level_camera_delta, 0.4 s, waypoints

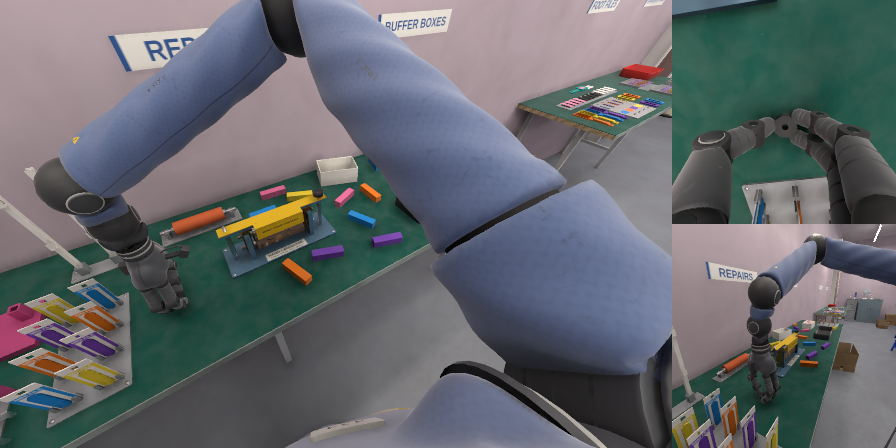R -411 588 328, -1 100 -1, 35 0 -94, 19, tips 0 -23 176, 15 19 178, -15 19 177. Base. Camera 1371, 0 71 71, 100 0 0

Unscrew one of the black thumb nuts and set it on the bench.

R500500500t500499500i500501500m500501500 B500500500
